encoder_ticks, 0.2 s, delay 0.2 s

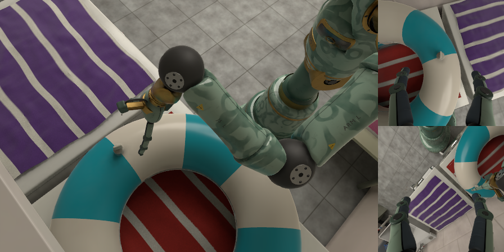R joints 132 -7 -112 50 137 -98 -38, 407 72 450, 0 0 -100, 0 100 0, 83, tips 0 -50 96, 0 49 97. L joints 48 40 -28 99 34 -102 137, 484 268 238, 45 20 -87, 40 -92 0, 83, tips 0 50 96, 0 -49 97. Torso joints 489. Camera 422 470 724, -8 -40 -91, -100 -2 10
3555,1972,771,2619,3605,934,1616,83,0,-50,96,0,49,97,2599,2504,1729,3179,2429,891,3601,83,0,50,96,0,-49,97,489

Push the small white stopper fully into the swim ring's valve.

done
